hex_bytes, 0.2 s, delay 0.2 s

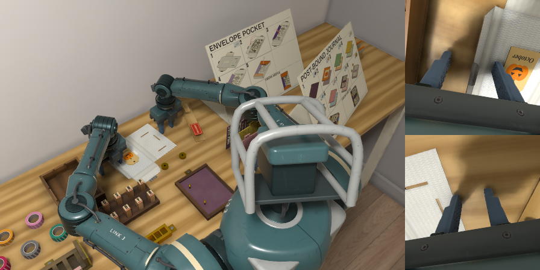R -136 996 990, -6 100 7, 71 -1 70, 36. L -312 995 806, -11 99 9, 70 1 71, 63. Base. Camera 1010, 0 72 69, 100 0 0

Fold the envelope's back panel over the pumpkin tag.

802888816800800800A858008008008008008006A9800800800
